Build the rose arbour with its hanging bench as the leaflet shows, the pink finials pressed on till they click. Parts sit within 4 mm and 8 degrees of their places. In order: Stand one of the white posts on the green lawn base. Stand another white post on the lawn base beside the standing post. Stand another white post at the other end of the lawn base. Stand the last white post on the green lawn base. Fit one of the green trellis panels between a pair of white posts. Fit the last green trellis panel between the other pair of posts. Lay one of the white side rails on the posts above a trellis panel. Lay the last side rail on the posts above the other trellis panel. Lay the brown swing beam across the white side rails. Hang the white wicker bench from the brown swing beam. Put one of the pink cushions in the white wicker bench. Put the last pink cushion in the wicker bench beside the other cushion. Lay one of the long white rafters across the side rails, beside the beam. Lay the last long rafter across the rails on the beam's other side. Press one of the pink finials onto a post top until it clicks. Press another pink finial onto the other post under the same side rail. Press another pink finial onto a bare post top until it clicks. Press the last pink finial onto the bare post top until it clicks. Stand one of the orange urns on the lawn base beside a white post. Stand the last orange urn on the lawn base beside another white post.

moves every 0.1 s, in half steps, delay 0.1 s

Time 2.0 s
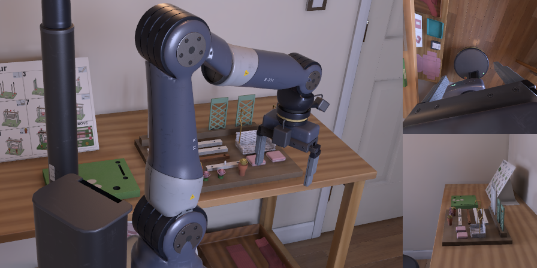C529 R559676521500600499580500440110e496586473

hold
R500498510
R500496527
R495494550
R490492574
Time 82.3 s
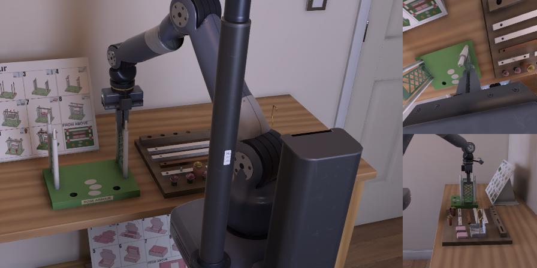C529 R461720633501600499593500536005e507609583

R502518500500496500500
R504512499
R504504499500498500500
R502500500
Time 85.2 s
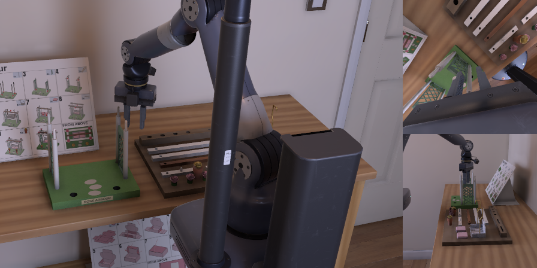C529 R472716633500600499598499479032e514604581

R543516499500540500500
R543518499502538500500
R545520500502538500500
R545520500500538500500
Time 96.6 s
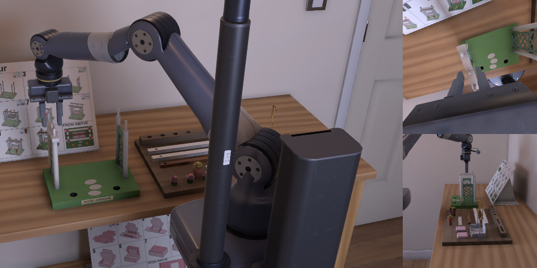C529 R416705615501600499595499531030e486620575

R556446512500536500500
R573468516500536500503
R587484522500538500500
R595496522500538500500
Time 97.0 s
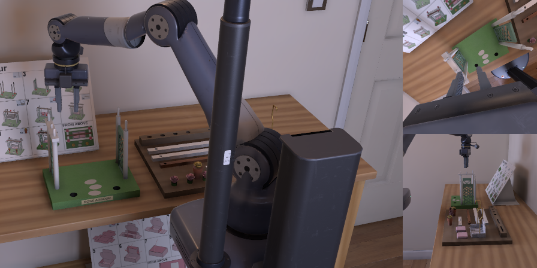C529 R427697618500600499600500507033e494613574

R602506525500536500500
R604512526500534500500
R604518524500534500500
R604520524500534498500
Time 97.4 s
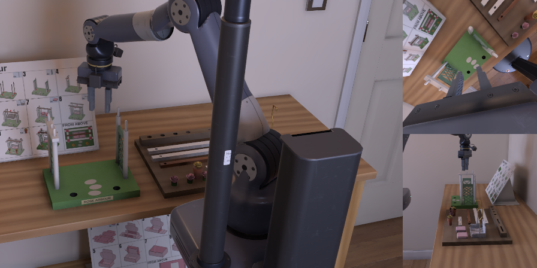C529 R449699623500600499598500480033e506604574

R604520526500534498500
R602520526500532500500
R606520526502532500500
R604520526502532498500
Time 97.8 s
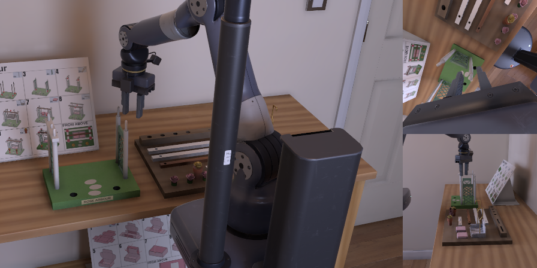C529 R471704629500600499590500456033e517599574

R602520526500534498500
R604520526500534500500
R604522526500532500500
R604526526502534500500
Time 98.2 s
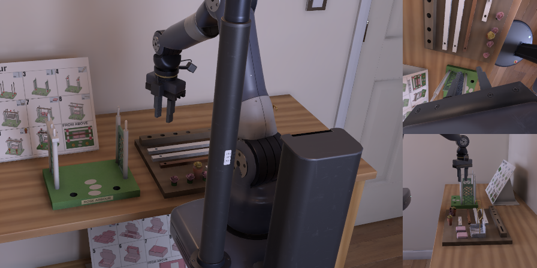C529 R494708634500600499576500435033e526597576

R600530525502534498500
R602534525500532498500
R595540524500530500500
R593548524502530500500
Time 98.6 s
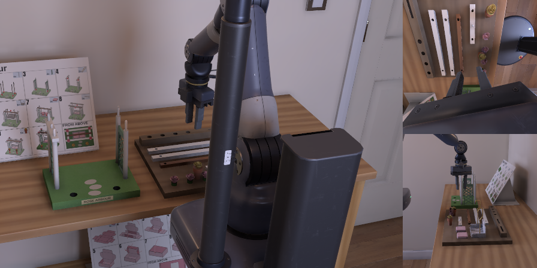C529 R518717640500600499555499417033e536598582

R587556522502528498500
R580568521500526498500
R559574516500518500500
R543578511502514500500
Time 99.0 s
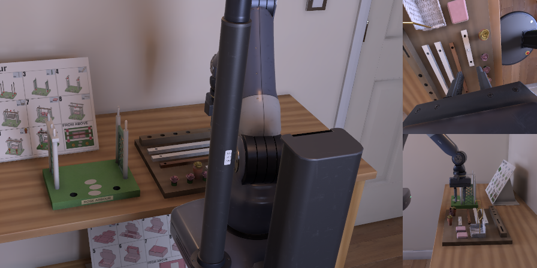C529 R533729644500600499540499408033e540602590

R522560505
R509540502
R502518500500500500500
hold
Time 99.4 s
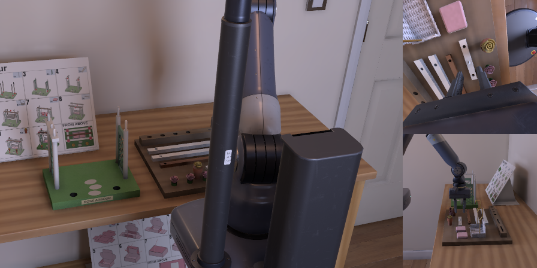C529 R537741645500600499536499407033e542609600

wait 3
R500500498
R498500498
hold
hold
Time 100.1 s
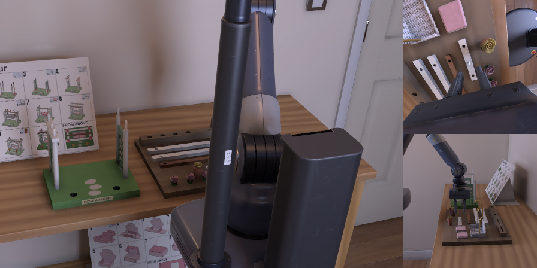C529 R537741645500600499536499407033e542610600

hold
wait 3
R508514500
R513530503
R515542503
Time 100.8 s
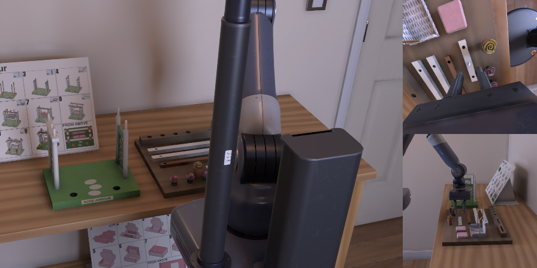C529 R538743645500600499536499407033e542610601

R513548503
R507540503
R502528500
R502514498
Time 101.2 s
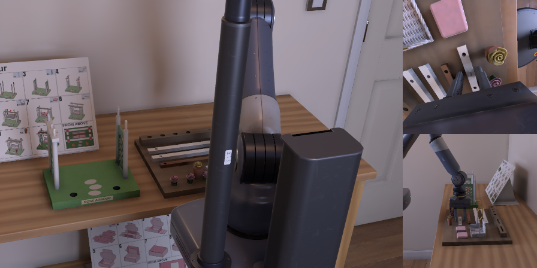C529 R540753646500600499536499407033e543617607

hold
hold
R500498498502500500480
hold
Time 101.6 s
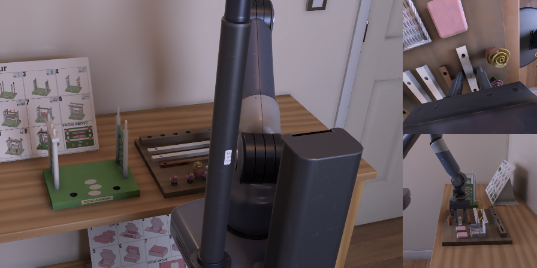C529 R540754646500600499536499407033e543618608

hold
hold
hold
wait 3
R502488498500498500500
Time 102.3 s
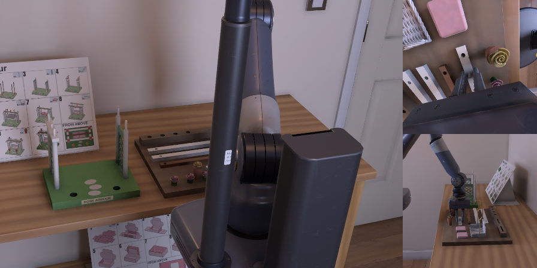C529 R540754646500600500536500407017e543618608

R500476498500494500500
R491462498500482500500
R481452496498472500500
R470446494500466500500
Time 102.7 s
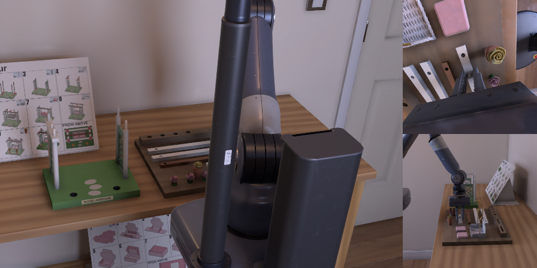C529 R539748645500600500545500411017e542613604

R462448494500464500500
R457452491500464500500
R451454490500462500500
R446454489500462500500
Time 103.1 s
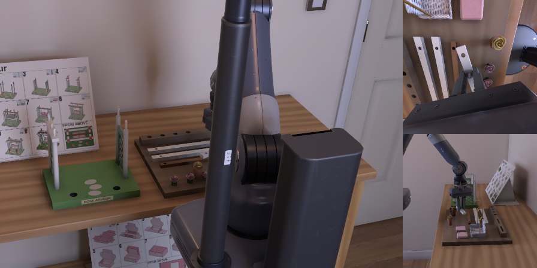C529 R531738645500600500564500423017e539608598

R444458490498464500500
R443458490498464500500
R441460491500462500500
R441460491500462500500
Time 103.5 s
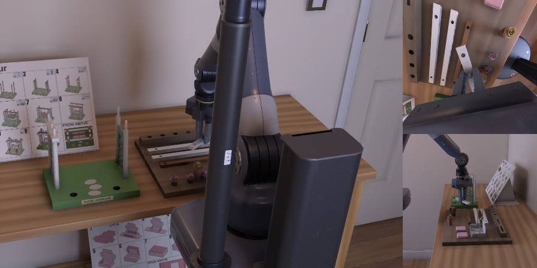C529 R519729643501600499583499444017e534604591

R441460491500464500500
R441460491500464502500
R441460491498462502500
R441460491498464500500
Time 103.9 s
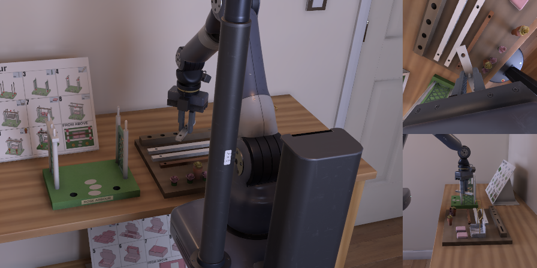C529 R504719641501600500596499473017e528601584

R440460489500464500500
R440460489500464500500
R441460491500462500500
R441460491500462500500
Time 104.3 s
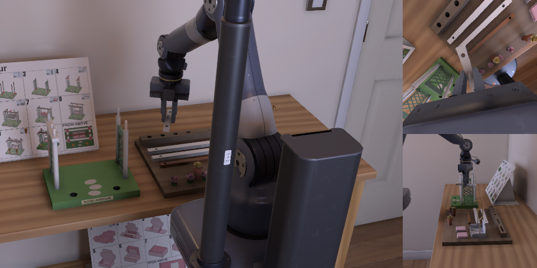C529 R492712639501600499600499497017e525600581

R440462489500464502500
R438464487498466502500
R440472487498468500500
R450486488500478500500
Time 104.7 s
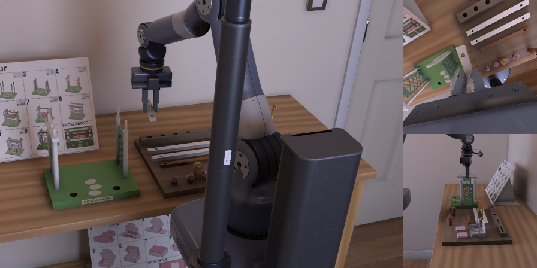C529 R479704637501600499597500525017e520600578

R463496490500488502500
R482498494
hold
R504498499500500500500
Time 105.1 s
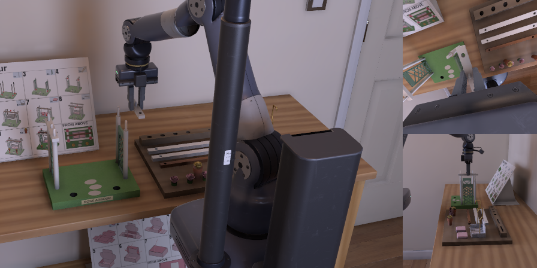C529 R470702636500600499594500535017e517601578

hold
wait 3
R504500501
hold
R504498499
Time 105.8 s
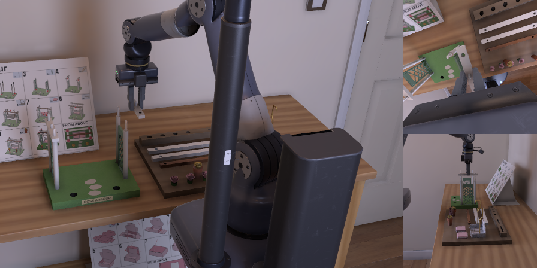C529 R470702636500600499594500535017e517601578

hold
hold
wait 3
R482500492
R462502484
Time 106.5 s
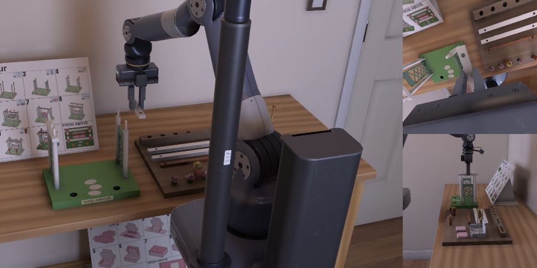C529 R469702635500600499594500535017e516601578

R455502481
R462502486
R477504491
R495508497
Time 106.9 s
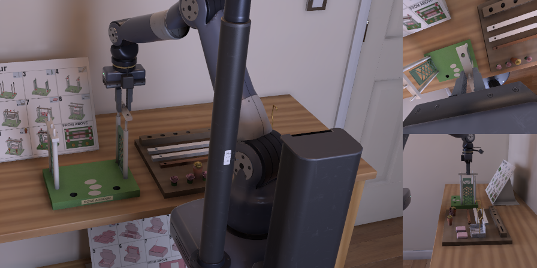C529 R461703633501600499594500535017e512603578

R504510499
R504510499
R502516500
R502522500
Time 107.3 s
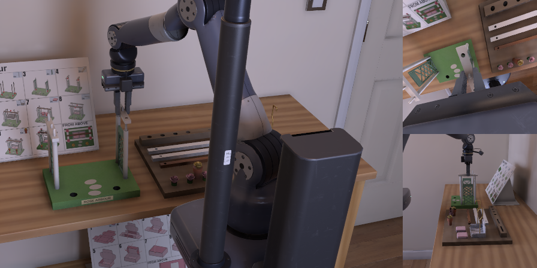C529 R461705632501600499594500535017e512603578

R502526500
R502524500
R502520500
R502512500
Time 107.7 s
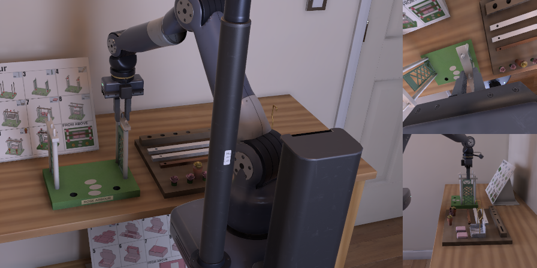C529 R461711632501600499594500535017e510605580

R503506497
hold
R502498500
hold
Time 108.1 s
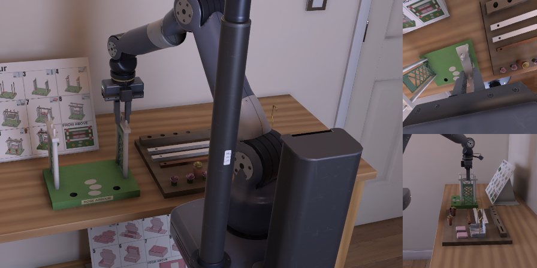C529 R461712632500600499594500535017e509606581

R502498500500502500513
hold
hold
hold
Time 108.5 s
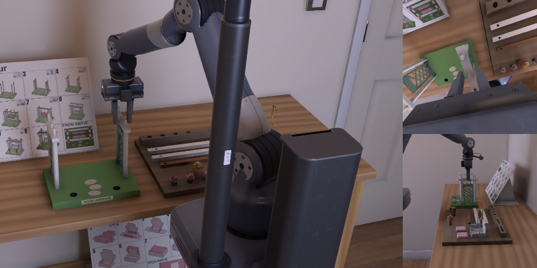C529 R461712632501600499594500535030e509606581

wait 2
R502482500
R504466499500498500500
R506460499500490500500
R513466501500480500500
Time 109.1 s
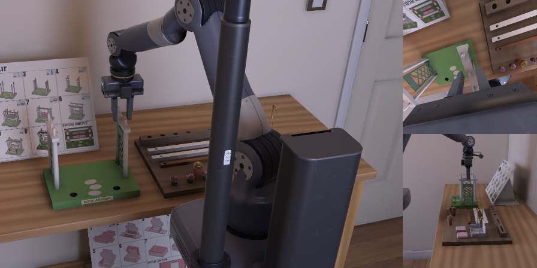C529 R461708632501600499593500536030e511604579

R524476507500472500500
R535486511500466500500
R546498514500462500500
R553508517500460500500
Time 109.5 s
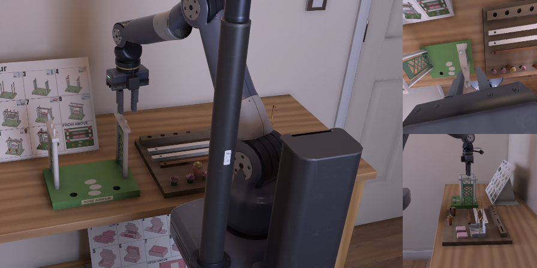C529 R466704634501600499583500556030e515602578

R560518520500460500500
R564526519500460500500
R564530521500460500500
R566532522500462500500
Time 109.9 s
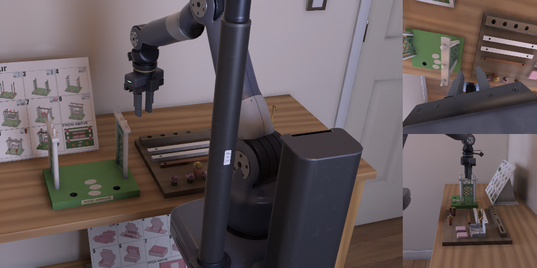C529 R477707638500600499565500576030e519601580

R568536522500462500500
R568536522502460500500
R566536522502460500500
R566536522500462500500
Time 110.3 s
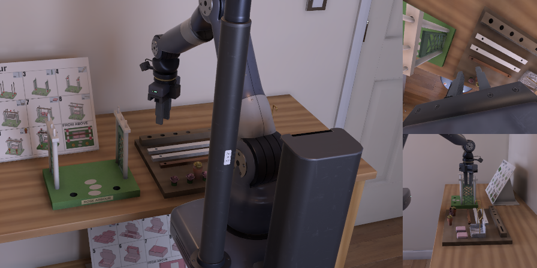C529 R492715643500600499540501591030e523602585

R568538522500462500500
R568536522502460500500
R569536524502460498500
R568536522500462498500
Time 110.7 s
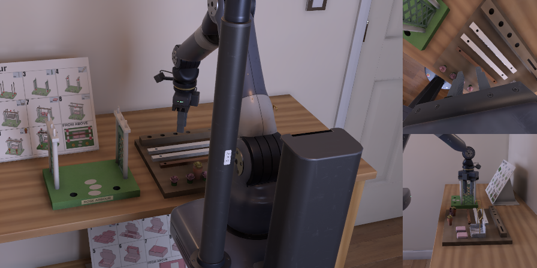C529 R508724648500600499508501600030e530605592

R568536522500460500500
R568538522500460500500
R564542521500462500500
R558544520502466500500
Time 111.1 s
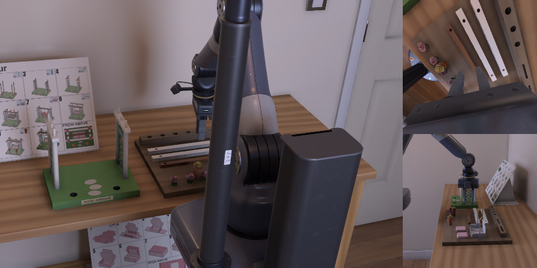C529 R522733653500600499479501598030e536610600

R542540513502476500500
R525532509502486500500
R511518504
hold
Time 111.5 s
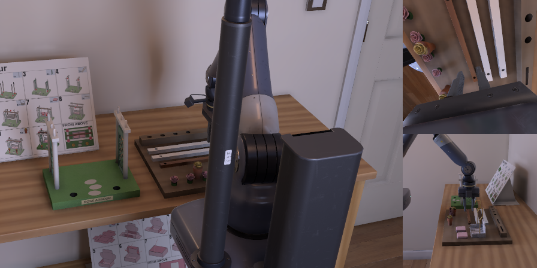C529 R530741656500600499464501593030e538614604

R500500498500500498500
R500498498
R500498498500500500500
hold
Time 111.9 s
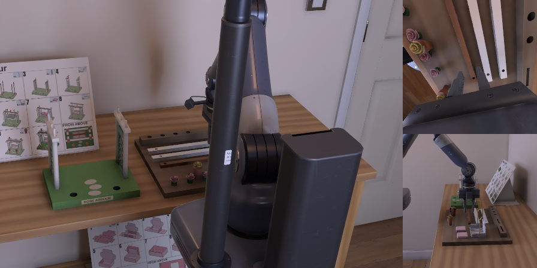C529 R530742656501600499464501593030e538615605

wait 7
R500498498
hold
hold
hold
R488506492
R473514488
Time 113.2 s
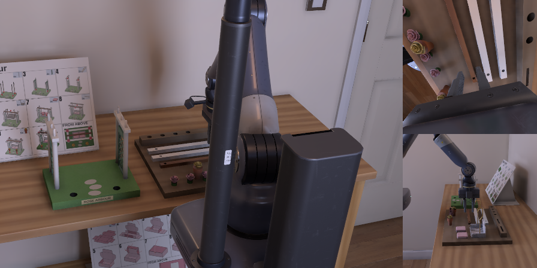C529 R530741655501600499464501593030e537615604

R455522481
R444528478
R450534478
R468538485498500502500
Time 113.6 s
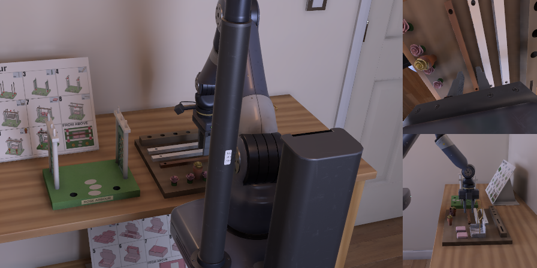C529 R521746652501600499464501593030e532616605

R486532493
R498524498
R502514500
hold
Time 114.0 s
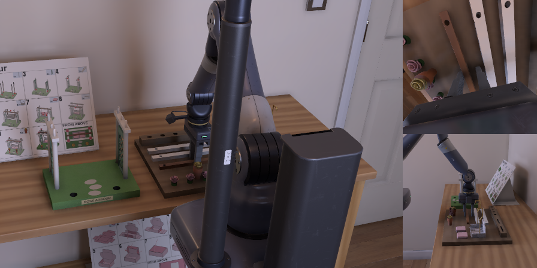C529 R517754650500600499464501593030e529621609

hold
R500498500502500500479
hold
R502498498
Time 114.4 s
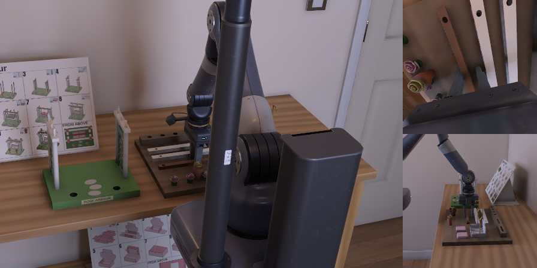C529 R517754650500600499464501593024e528621609

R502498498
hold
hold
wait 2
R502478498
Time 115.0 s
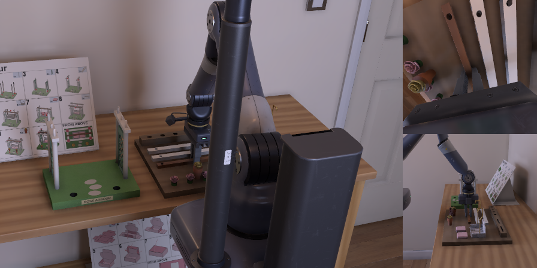C529 R517754650501600499464501593013e529621608

R500452498
R497422497
R492402493
R486392491
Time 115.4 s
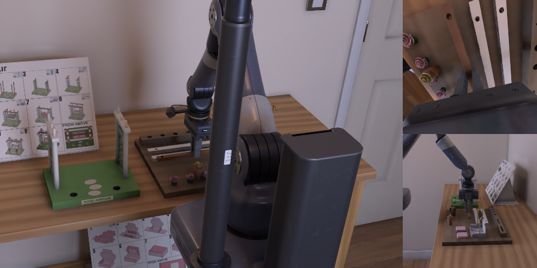C529 R516742650500600500464501593013e530612600

R477396489
R466398487
R455400481
R441412476
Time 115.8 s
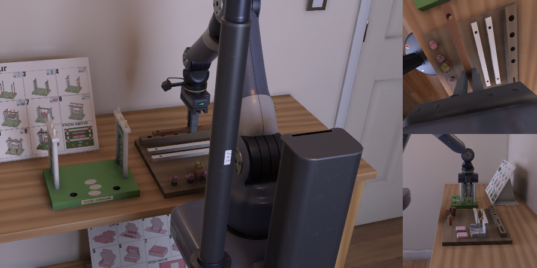C529 R511722648501600500464501593013e531603590

R430424472
R418438471
R409452467
R404470466
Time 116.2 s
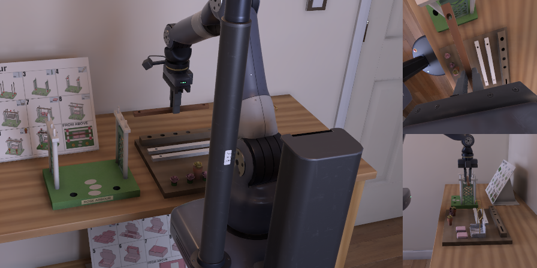C529 R493703642501600500464501593013e526598579

R402482464
R400494463
R400502465
R404508466
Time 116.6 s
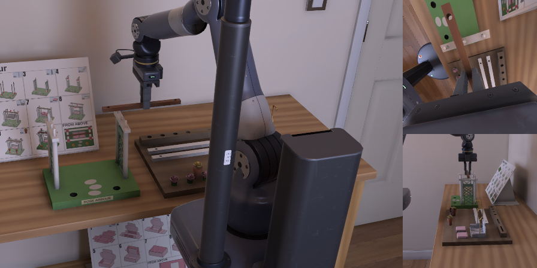C529 R471701635501600500464501593013e516600577

R413512468498498502500
R438512477
R460508484
R482502492
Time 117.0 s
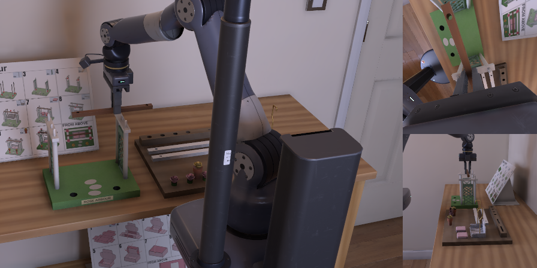C529 R455703630501600499464501593013e509604577

hold
hold
hold
hold
hold
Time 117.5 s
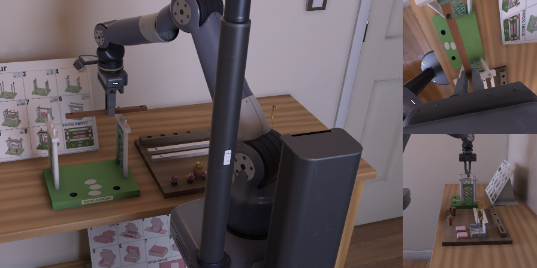C529 R453704629500600499463501593013e508605577

R504498501
hold
R504498499
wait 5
R486500493
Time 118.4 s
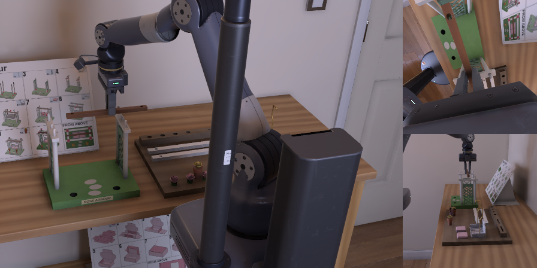C529 R453704629501600499463501593013e508605577

R466502485500502500500
R448504479
R439504477
R448504479
